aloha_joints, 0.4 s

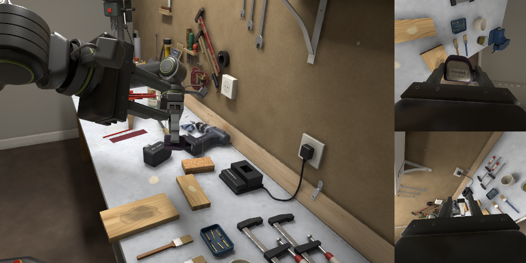R joints 71 15 46 61 -73 15, 810 -76 441, 48 74 -47, 19 -61 -77, 38. L joints 52 18 54 52 -86 33, 729 179 224, 27 -58 -77, 36 -68 64, 73. Torso joints 887. Camera 997 -476 608, -27 85 -45, 95 32 4
[0.905, 0.311, 0.950, 0.910, -1.501, 0.582, 0.66, 1.247, 0.259, 0.809, 1.067, -1.271, 0.256, 0.35, 0.887]

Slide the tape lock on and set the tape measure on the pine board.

[0.880, 0.267, 1.017, 0.797, -1.535, 0.661, 0.57, 1.199, 0.328, 0.966, 1.102, -1.360, 0.334, 0.35, 0.887]
